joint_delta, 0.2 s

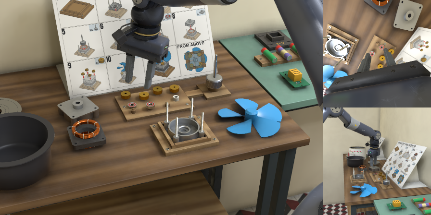R joints 8 52 58 7 66 66, 646 -60 98, 8 10 -99, 97 22 10, 40. Torso joints 460. Base. Camera -61 797 772, 49 -66 -56, -80 -60 1

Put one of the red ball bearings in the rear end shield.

R481573421447528455499 B500500500
